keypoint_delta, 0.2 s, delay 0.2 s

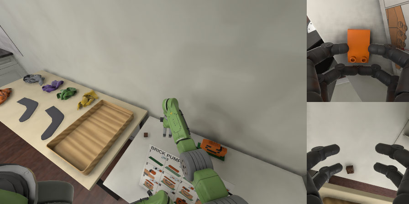R 97 721 470, 1 100 1, -12 1 -99, 54, tips 18 -35 135, 18 35 135, -18 35 135, -18 -35 136. L 33 880 67, 0 100 0, 76 0 65, 26, tips 18 21 129, 18 -21 129, -18 -6 122, -18 7 123. Base. Camera 1626, 0 69 73, 100 0 0

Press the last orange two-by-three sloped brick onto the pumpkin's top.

R500500500500500496501500504t501500499i500500500m500501500r500500500 L446455536489500490514500509t500484493i500523489m500508498r500492498 B500500500
